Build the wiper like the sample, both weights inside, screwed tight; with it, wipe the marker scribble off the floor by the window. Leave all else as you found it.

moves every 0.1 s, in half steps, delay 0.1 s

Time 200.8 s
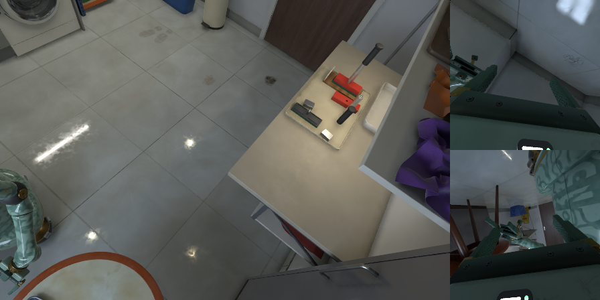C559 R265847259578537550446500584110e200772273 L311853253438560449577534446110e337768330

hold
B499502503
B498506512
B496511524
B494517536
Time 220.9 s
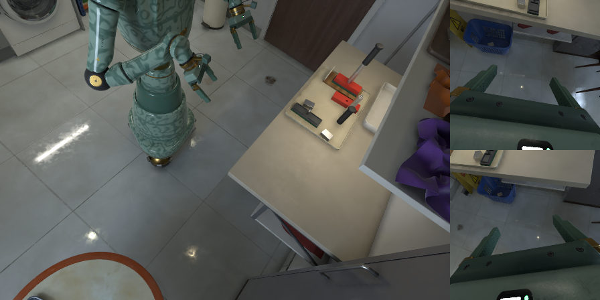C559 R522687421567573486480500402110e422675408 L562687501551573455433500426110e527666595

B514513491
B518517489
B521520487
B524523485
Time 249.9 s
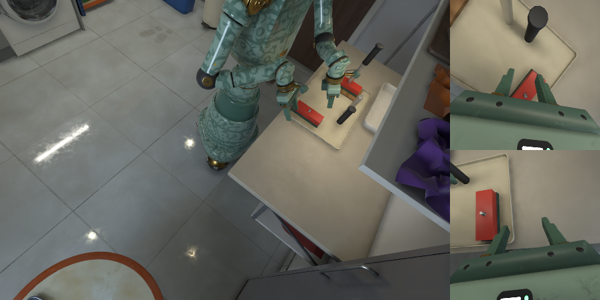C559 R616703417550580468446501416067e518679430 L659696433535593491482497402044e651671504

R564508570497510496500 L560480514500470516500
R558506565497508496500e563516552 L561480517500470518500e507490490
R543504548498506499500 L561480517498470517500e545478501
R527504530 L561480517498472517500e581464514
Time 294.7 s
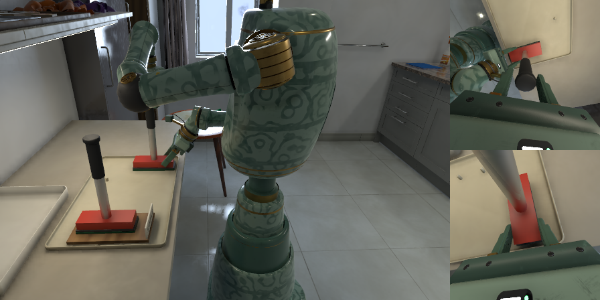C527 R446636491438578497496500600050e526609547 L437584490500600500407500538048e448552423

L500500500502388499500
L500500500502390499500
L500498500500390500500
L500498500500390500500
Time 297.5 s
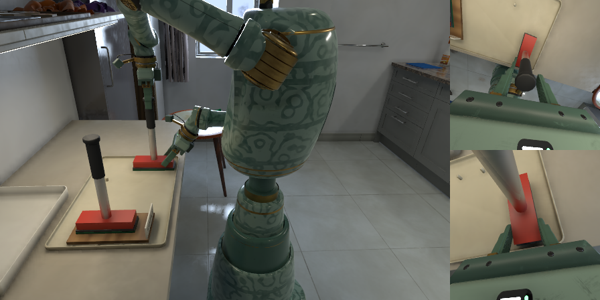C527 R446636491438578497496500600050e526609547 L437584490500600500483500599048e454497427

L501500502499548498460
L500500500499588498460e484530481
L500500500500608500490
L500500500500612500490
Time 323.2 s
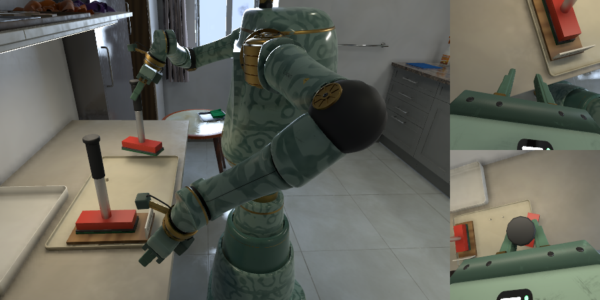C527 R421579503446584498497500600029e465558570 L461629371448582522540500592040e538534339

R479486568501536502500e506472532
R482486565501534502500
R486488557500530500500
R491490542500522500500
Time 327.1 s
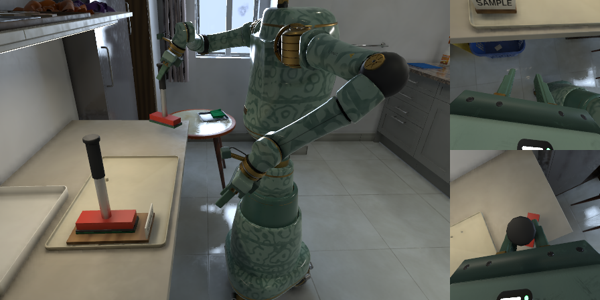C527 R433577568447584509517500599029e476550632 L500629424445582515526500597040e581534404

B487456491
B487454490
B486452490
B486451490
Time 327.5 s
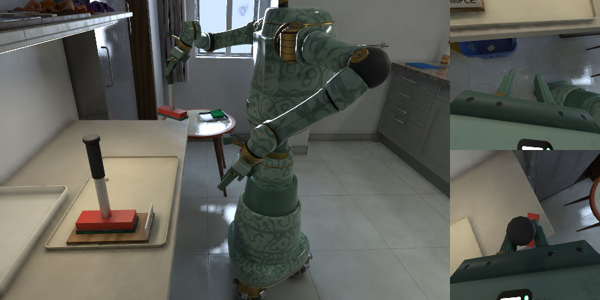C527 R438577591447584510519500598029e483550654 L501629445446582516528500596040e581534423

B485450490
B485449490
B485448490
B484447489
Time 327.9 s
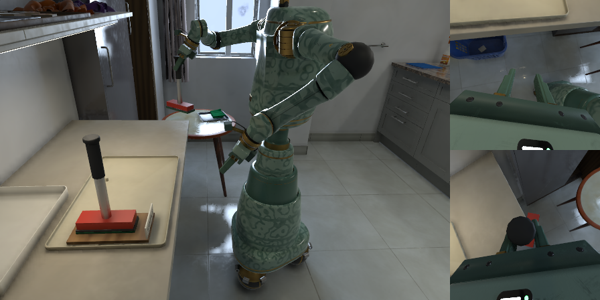C527 R444577617447584512522500597029e491550678 L502629470446582518531500595040e582534445

B484446489
B484446489
B484445489
B483445489
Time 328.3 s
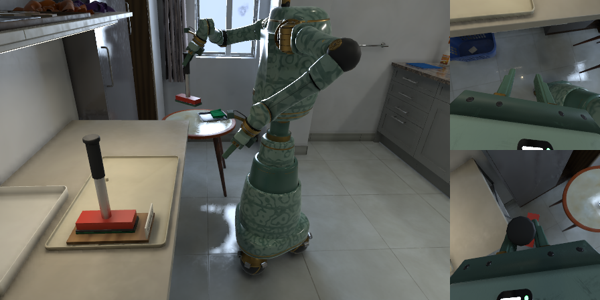C527 R452577645448584513526500597029e500550704 L505629496447582519534500594040e584534468

B484445489
B484445489
B484445489
B484446489
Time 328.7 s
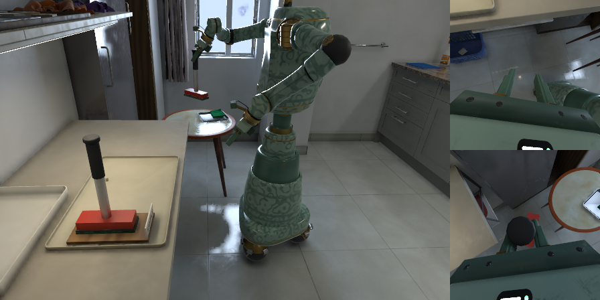C527 R460577673448584515529500596029e511550731 L509629522447582521538500593040e586534492

B484446489
B484446489
B484447489
B484449489
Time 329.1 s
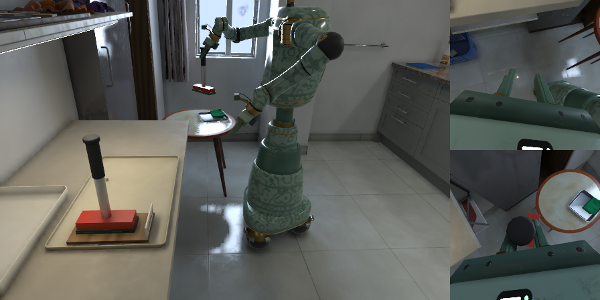C527 R470577701449584517532500595029e523550757 L513629548448582523541500591040e590534515

B485450490
B486451490
B486452490
B486453490
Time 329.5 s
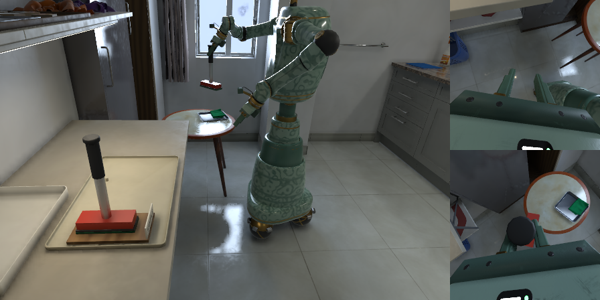C527 R480577726449584519535500594029e534550780 L518629572449582525544500590040e594534537

B487454491
B487456492
B488459492
B488461492
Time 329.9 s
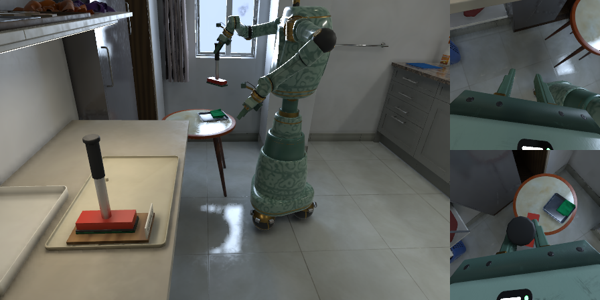C527 R489577749450584520538500593029e545550801 L524629594450582526546500589040e598534557

B489462492
B490464493
B491467493
B491469494
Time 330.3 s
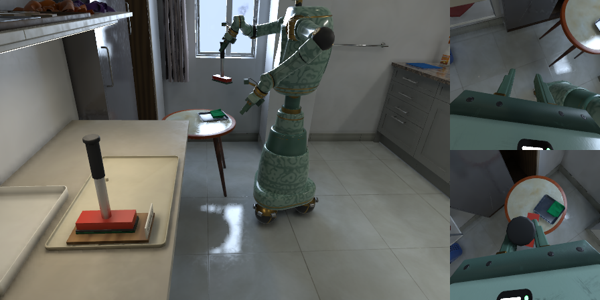C527 R498577767450584521540500592029e555550819 L528629612450582527548500588040e602534573

B491471494
B492474495
B493477495
B494479496
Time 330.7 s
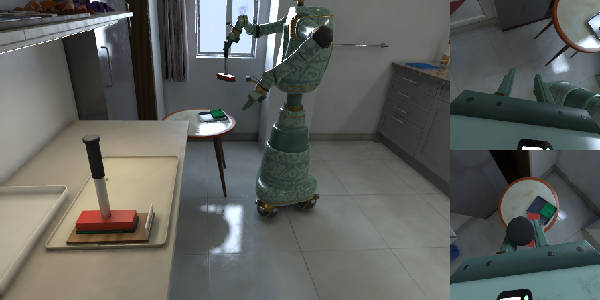C527 R505577781451584522542500591029e563550832 L532629625451582528550500587040e605534585

B495482496
B496484497
B496487497
B497490498
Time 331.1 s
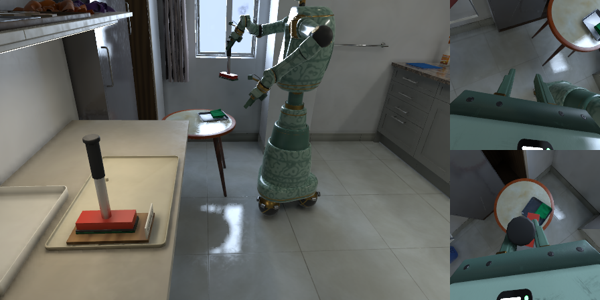C527 R509577790451584523543500590029e568550840 L535629634451582529551500586040e607534593

B498493499
B499496499
hold
hold
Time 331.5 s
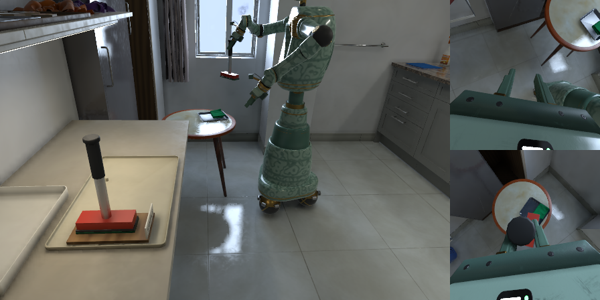C527 R511577794451584523543500590029e570550843 L536629637451582529551500586040e608534596

hold
hold
hold
B500499500
B503494500
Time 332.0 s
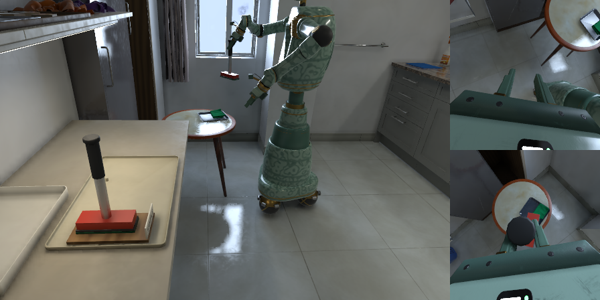C527 R511577794451584523543500590029e570550843 L536629637451582529551500586040e608534596

B508486500
B513476499
B517467499
B521459499
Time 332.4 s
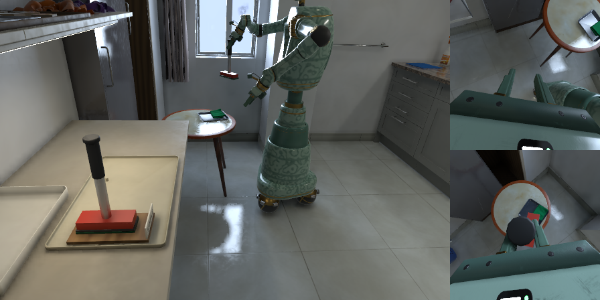C527 R509577799451584523543500590029e568550850 L534630643451582529551500586040e606534602

B525452499
B527447499
B529444499
B531442499
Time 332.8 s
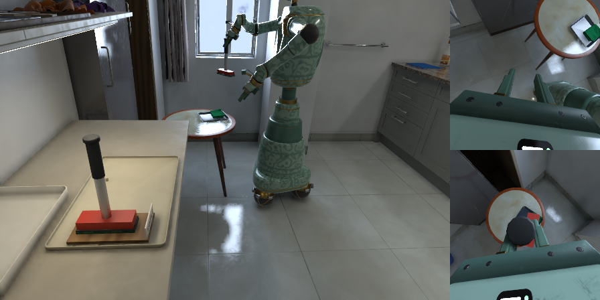C527 R503577822451584523543500590029e562550871 L527629665451582529552500586040e599534624

B531441499
B530441499
B529444499
B527449499
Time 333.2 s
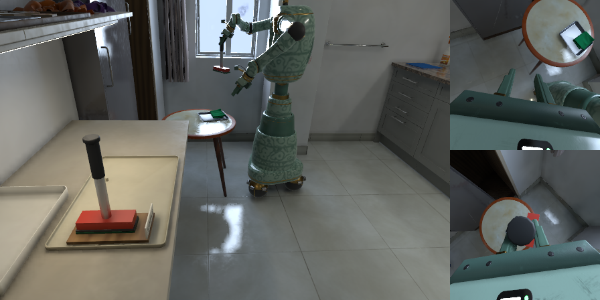C527 R494577850451584523544500590029e554550899 L518629694452582529552500586040e591534652

B524455499
B520461499
B516469500
B511479500
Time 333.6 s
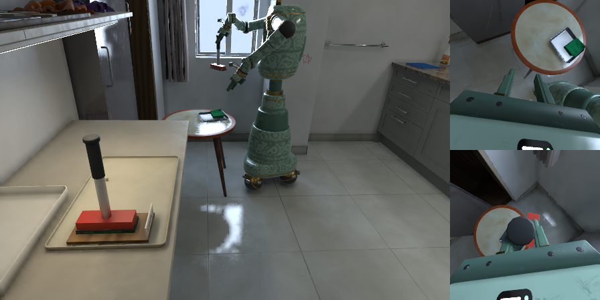C527 R488577873452584523544500590029e548550921 L512629716452583529552500585040e584534674

B506488500
hold
hold
hold
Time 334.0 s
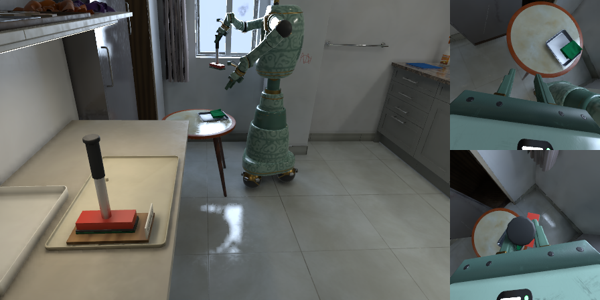C527 R486577880451584523544500590029e546550928 L510629723452583529552500585040e582534680

hold
hold
R509532512500502500500
R514570520500506500500
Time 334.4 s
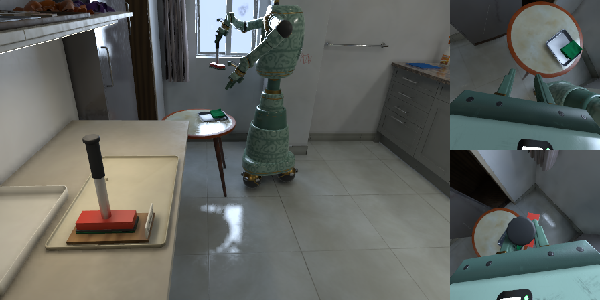C527 R486577879451584523544500590029e546550928 L510629722452582529552500585040e582534680

R519592527500508500500
R519596531500508500500
R521602532502508499500
R521602531502508499500
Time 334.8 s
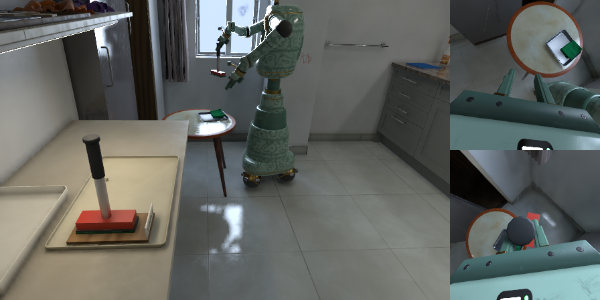C527 R489596885452584525549501587029e554562931 L510629722452582530552500585040e582534680

R521600531499508498500
R519598531499508498500
R519600531502508499500
R521600531502508499500
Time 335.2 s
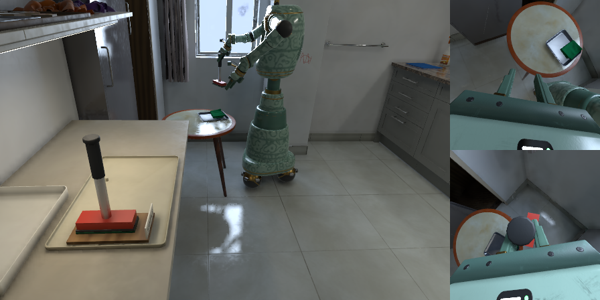C527 R493619892454584528554501584029e564571932 L510629722452582530552500585040e582534680

R521600531499508498500
R521598531499508498500e521522494
R521598531500508500500e515522490
R521598531502508499500e511526485
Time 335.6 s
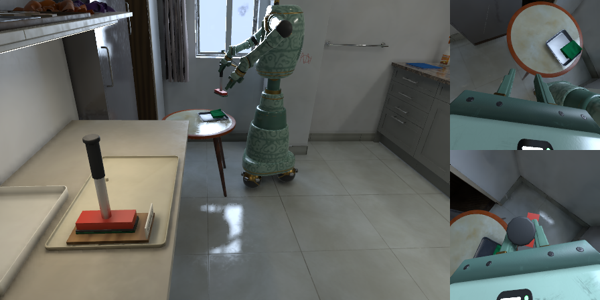C527 R496641898456584531559501581029e570577931 L510629722452582529552500585040e582534680

R520600529500508500500e509528479
R520598529500508500500e505528474
R517592528500508500500e502528471
R518584525499508498500e499528470
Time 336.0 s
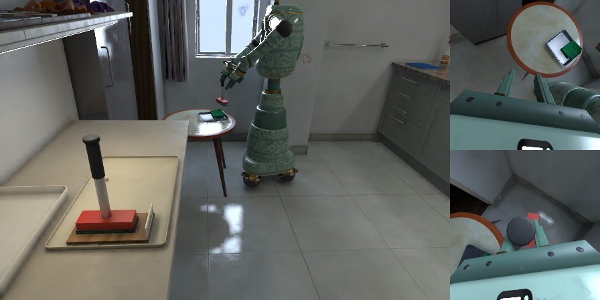C527 R500664905457584534564501577029e572583927 L510629722452582529552500585040e582534680

R514562518499506498500e497520475
R509538512e495514483
R506514504500502500500e499508492
R504502500e499502498
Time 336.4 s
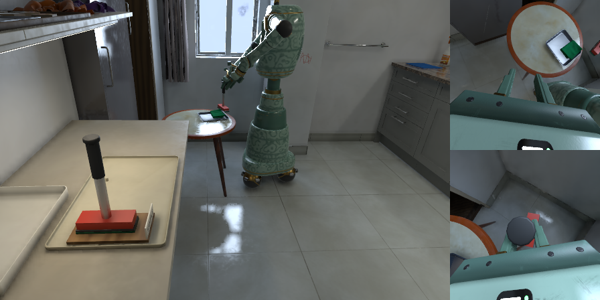C527 R502679910459584536567501574029e572588921 L510629722452582529552500585040e582534680

hold
hold
hold
hold
R502500499e504512499 L502504499
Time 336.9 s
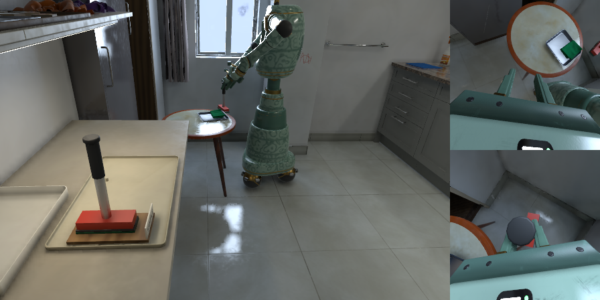C527 R502680910460584536568501574029e572588921 L510629722452582529552500585040e582534680

R502506499e514522499 L502512499e492504501
R502514499e516532498 L500518500e487508501
R500520500e514536499 L500524500e489516500
R501526497e514544497 L500530500e492524501
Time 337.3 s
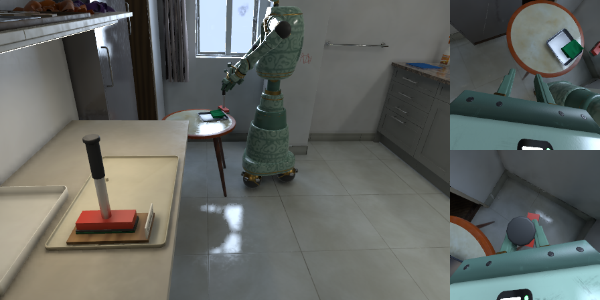C527 R502683910460584536568501574029e574592920 L510633722452582529552500585040e580535680

R501532497e514548497 L502536499e492530501
R502538499e511552496 L503542501e492534501
R502544499e510554494 L500546500e490540502
R501546497e508554493 L500550500e492544501
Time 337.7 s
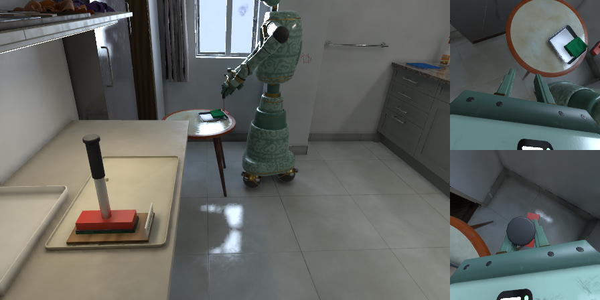C527 R503692910460584536568501574029e577603919 L510641722452582529552500585040e578541680

R501540497e507550497 L502544499e494540502
R502536499e508548499 L502540499500500500500e496536501
R503536501e508546499 L502538499e496536501
R502534499e507546502 L500536500e496534501
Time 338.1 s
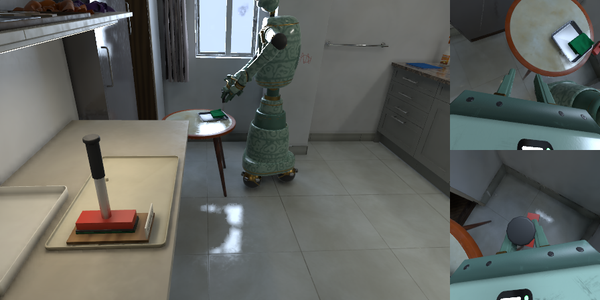C527 R503702910460584536568501574029e578614918 L510651722452583529552500585040e577550681

R499532498500500500500e505546502 L500538500e497534503
R502536499e506548500 L502540499e497538503
R502536499e506546500 L502538499e497536503
R502536499e504546500 L500540500e497536503
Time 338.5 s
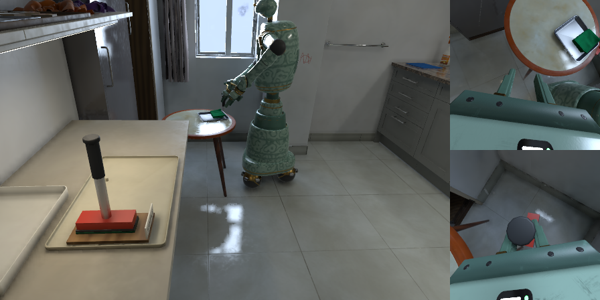C527 R503711910460584536568501574029e580624918 L510660722452583529552500585040e576558681

R502536499e505546502 L500540500e495536504
R502538499e506548500 L502542499499500498500e497538503
R502536499e506546500 L502540499e497538503
R501534497e504546500 L502538499e497536503
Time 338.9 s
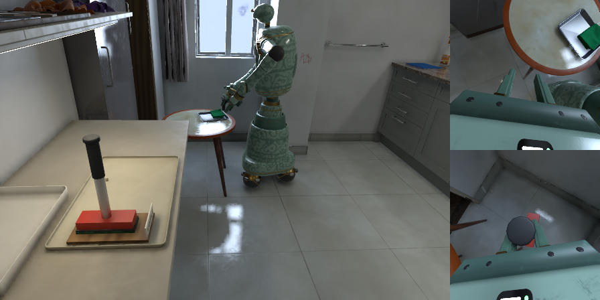C527 R503720910460584536568501574029e581634918 L510669722453583529552500585040e575566682

R501534497e504546500 L502538499e497536503
R502536499e504546500 L500538500e498536505
R501536502e504546500 L500538500e498536505
R500538500e506548498 L502542499e496538506
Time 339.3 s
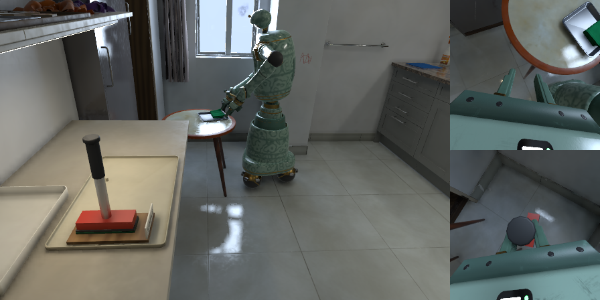C527 R503729910460584536568501574029e581644917 L510678722453583529552500585040e575574683

R502538499e506548498 L502542499e496538506
R503536497e506546500 L502540499e498536505
R499536498500500500500e504546499 L502542499e498538505
R500538500e503546497 L500542500e496538506
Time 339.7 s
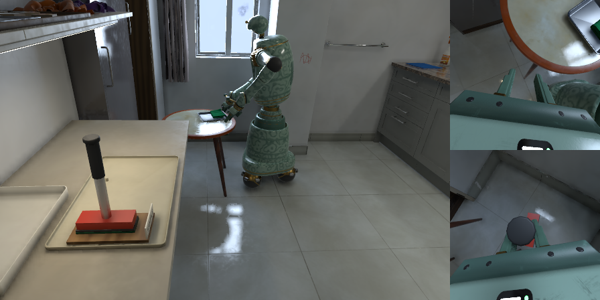C527 R503738910460584536568501574029e582655917 L510687722453583529552500585040e574582684

R502536499e506544498 L500540500e498536505
R503532497e506544498 L502536499e498534507
R502536499e505544496 L502538499e498536507
R500536500500500500500e505544496 L500540500e496536506
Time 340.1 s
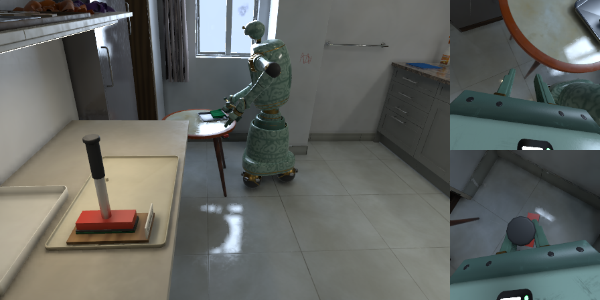C527 R503747910460584536568500574029e583665917 L510695722453583529552500585040e573590685

R499536498e505544496 L500540500e496536506
R501534497e506544498 L502538499e497534508
R502534499e507544497 L502538499e497534508
R502536499e506544493 L500540500e497538508
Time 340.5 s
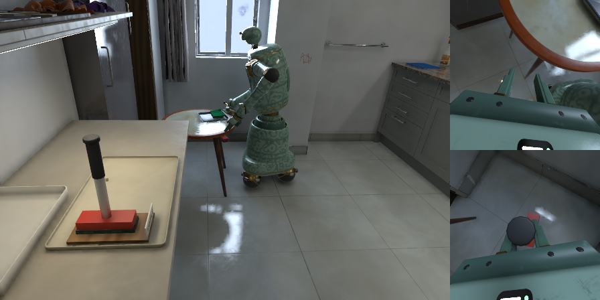C527 R503755910460585536568500574029e584674916 L510704722453583529552500585040e572598687

R500536500e506544493 L500540500e497538508
R500536500e506544493 L502540499e497536508
R502536499e507544491 L502540499e497536508
R501534497e507542491 L500538500e495534509
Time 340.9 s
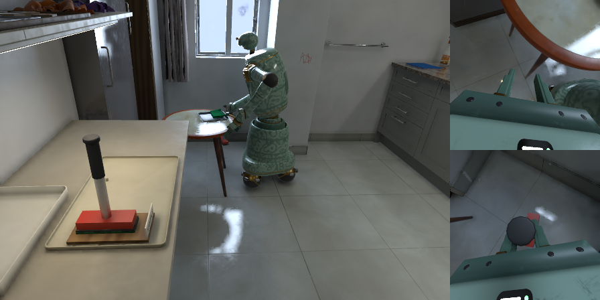C527 R503765910460585536568500574029e585684914 L510713722453583529552500585040e572606689

R499532498e507542491 L500538500e495534509
R500534500e508542488 L500538500e497536510
R500534500e508542486 L502538499e497534510
R499530498e509542486 L502536499501500502500e495530510
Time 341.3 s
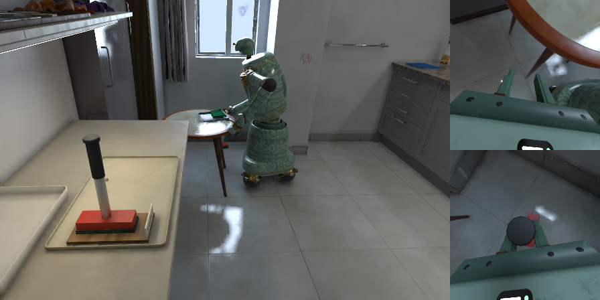C527 R503773910460585536568500574029e586693912 L510722722453583529552500585040e571614691

R500526500e512542487 L500530500e494526511
R500520500501500502500e513536484 L500524500e495520510
R500512500e512526480 L502518499e498516507
R499506498e506518478 L500512500e500512504
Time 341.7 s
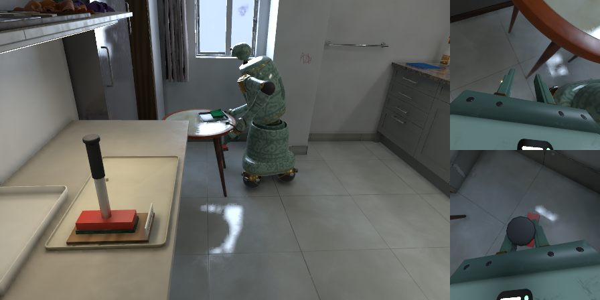C527 R503779910460584536568501574029e588702909 L510728722452583529552500585040e570619693

Re505510481
R500498500
hold
hold
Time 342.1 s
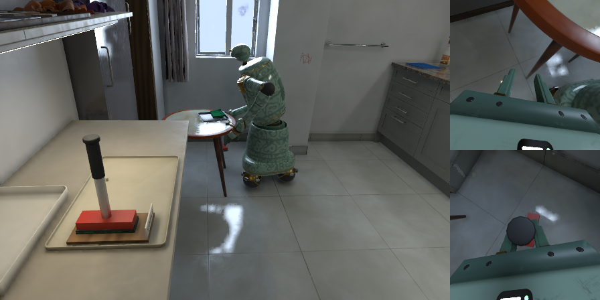C527 R502780910460584536568501574029e589705905 L510729722452583529552500585040e570621694

R518520519
R536546537
R548560550502500499500
R548562552
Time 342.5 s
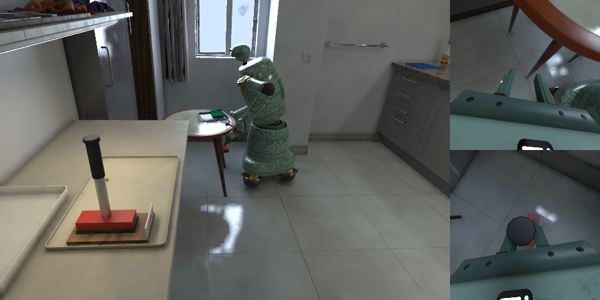C527 R507787915459584536568501574029e590704908 L510729722452583529552500585040e569621693

R550562551
R546560546
R531550531
R517540515
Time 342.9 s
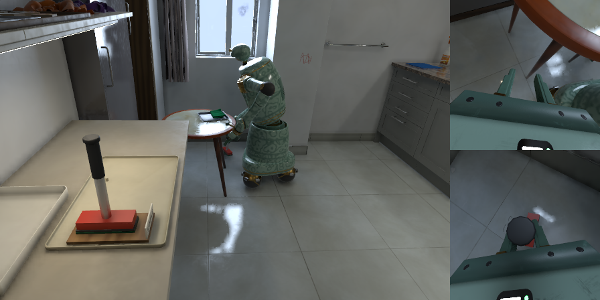C527 R516801926459584536568501574029e590703910 L510729722452583529552500585040e569621693

R506530504
R503520501
R501508497
R504502499
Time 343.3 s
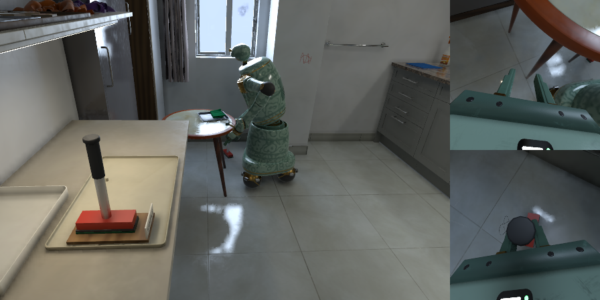C527 R517807927459584537568501574029e585705908 L510729722452583529552500585040e569621693

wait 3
R481500490497500508500
R458498480492500514500e478508494
R432498469491500514500e461512489
R424498465e451514485
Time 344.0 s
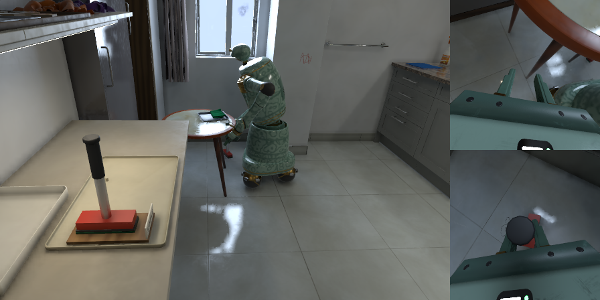C527 R514807925457583536568503573029e584706906 L510729722452583529552500585040e569621693

R423498463e445516481
R421498462e443514480
R423498462e441510480
R423496462e438508479
